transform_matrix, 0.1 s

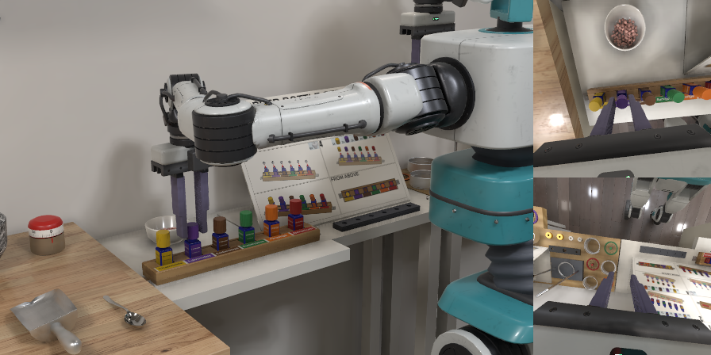R 450 -190 262, 0 0 -100, 0 100 0, 38. L 389 461 69, 0 0 -100, 5 -100 0, 31. Base. Camera -768 1040 554, 80 -52 -29, -55 -84 -2
right matrix: -1.000 0.001 0.000 0.450 0.001 1.000 -0.002 -0.190 0.000 -0.002 -1.000 0.262; gripper: 0.038
left matrix: 0.999 0.050 0.000 0.389 0.050 -0.999 -0.002 0.461 0.000 0.002 -1.000 0.069; gripper: 0.031
base: 0.000 0.000 0.000

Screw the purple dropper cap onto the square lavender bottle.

right matrix: -1.000 0.001 0.000 0.450 0.001 1.000 -0.002 -0.190 0.000 -0.002 -1.000 0.261
left matrix: 0.957 0.291 0.001 0.389 0.291 -0.957 -0.002 0.461 0.000 0.002 -1.000 0.069; gripper: 0.038
